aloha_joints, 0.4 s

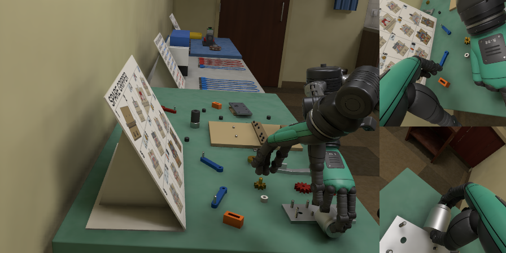R joints 93 5 -84 81 94 -59 -23, 448 196 33, 0 0 -100, -8 100 0, 43, tips 15 18 124, 24 77 125, 6 77 125, -10 40 62, -21 40 56. L joints 77 58 -44 94 97 -82 -30, 553 244 132, 0 -1 -100, -49 87 -1, 96, tips 15 12 123, 21 -106 124, 4 -106 125, -13 -107 122, -28 -104 102. Torso joints 181. Base. Camera 751 840 446, -2 -94 -35, -100 0 5
[1.336, 1.011, -0.769, 1.635, 1.691, -1.435, -0.521, 1.00, 0.015, 0.012, 0.123, 0.021, -0.106, 0.124, 0.004, -0.106, 0.125, -0.013, -0.107, 0.122, -0.028, -0.104, 0.102, 1.620, 0.083, -1.458, 1.410, 1.634, -1.038, -0.395, 0.45, 0.015, 0.018, 0.124, 0.024, 0.077, 0.125, 0.006, 0.077, 0.125, -0.010, 0.040, 0.062, -0.021, 0.040, 0.056, 0.181, 0.000, 0.000, 0.000]

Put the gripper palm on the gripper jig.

[1.335, 1.012, -0.769, 1.637, 1.691, -1.435, -0.520, 1.00, 0.015, 0.012, 0.123, 0.021, -0.106, 0.124, 0.004, -0.106, 0.125, -0.013, -0.107, 0.122, -0.028, -0.104, 0.102, 1.630, 0.082, -1.449, 1.412, 1.638, -1.049, -0.390, 0.30, 0.019, 0.060, 0.108, 0.022, 0.052, 0.119, 0.005, 0.054, 0.117, -0.010, 0.040, 0.058, -0.021, 0.040, 0.054, 0.181, 0.000, 0.000, 0.000]
